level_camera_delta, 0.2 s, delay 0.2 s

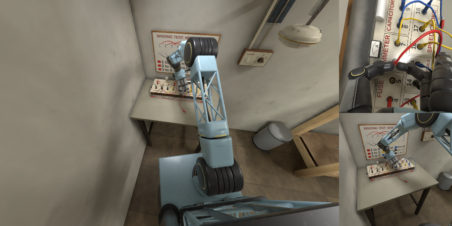R 151 727 869, 44 90 -4, -6 -1 -100, 3, tips 0 -15 158, 30 112 167, 0 11 161, -30 125 157. Base. Camera 787, 0 81 59, 100 0 0

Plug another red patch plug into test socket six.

R501508500500500500497t500513491i500504497m500479485r500500500 B500500500
